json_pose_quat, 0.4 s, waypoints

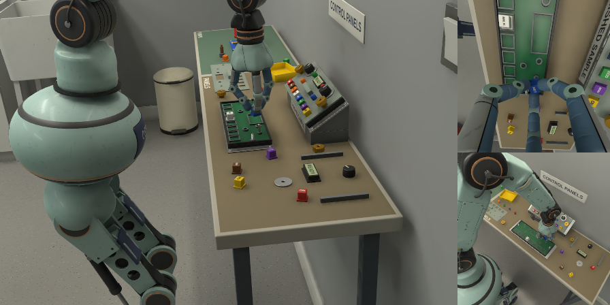R 356 -163 79, 0 -1 -100, 90 -43 1, 14, tips 0 -15 146, 13 8 146, -13 8 146. Base. Camera 231 -1361 542, 4 90 -43, 99 -8 -7
{"arm": {"position": [0.356, -0.163, 0.079], "rotation": [0.004, 0.845, 0.535, 0.000], "gripper": 0.014, "thumb": [0.000, -0.015, 0.146], "index": [0.013, 0.008, 0.146], "middle": [-0.013, 0.008, 0.146]}, "base": [0.000, 0.000, 0.000]}

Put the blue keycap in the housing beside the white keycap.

{"arm": {"position": [0.303, -0.106, 0.050], "rotation": [0.000, 0.921, 0.390, 0.000], "gripper": 0.001, "thumb": [0.000, -0.007, 0.142], "index": [0.004, 0.002, 0.141], "middle": [-0.003, 0.002, 0.141]}}
